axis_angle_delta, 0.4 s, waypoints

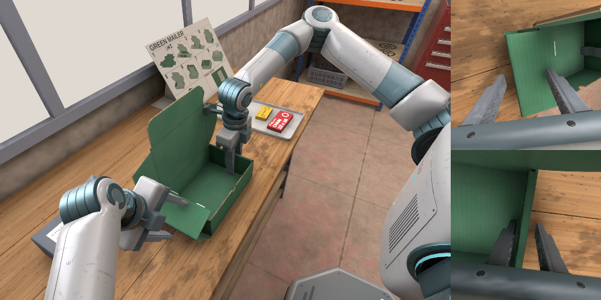R 560 -66 15, 0 0 -100, -2 -100 0, 33. L 575 208 73, -1 -54 -84, -3 -84 54, 71. Base. Camera 294 458 606, 37 -65 -66, -87 -49 0

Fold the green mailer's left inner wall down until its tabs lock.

right position: 0.1 0.0 -0.6; rotation: -0.72 0.69 0.02 0.3; gripper: 3.4
left position: 0.0 -2.8 1.0; rotation: 0.94 0.33 -0.02 0.1; gripper: 5.6
base: 0.0 0.0 0.0
